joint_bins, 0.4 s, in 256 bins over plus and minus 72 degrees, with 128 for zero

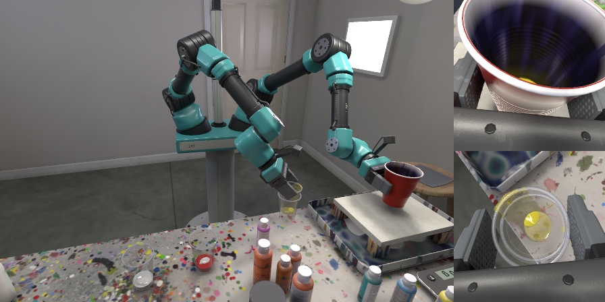R joints -23 60 79 38 20 100, 710 132 124, 29 64 -71, 91 -41 1, 68. L joints 12 50 96 2 -50 159, 797 424 155, 97 18 -18, 18 -98 -1, 77. Camera 1358 -173 571, -90 14 -42, 16 99 -1

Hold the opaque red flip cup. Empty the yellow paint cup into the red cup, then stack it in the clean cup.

128 128 128 130 128 126 254 128 128 128 128 128 128 206
